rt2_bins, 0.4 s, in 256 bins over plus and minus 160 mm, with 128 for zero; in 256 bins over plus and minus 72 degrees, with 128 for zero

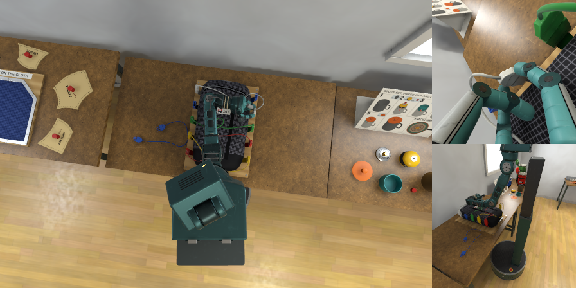R 443 -208 164, -10 -78 -62, 9 61 -79, 36, tips 0 29 106, 22 13 157, -21 12 157. Base. Camera 104 -27 1524, 12 1 -99, 0 -100 -1

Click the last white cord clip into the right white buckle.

0 128 128 128 128 128 128 149 128 128 128 158 145 134 99 145 134 128 128 128
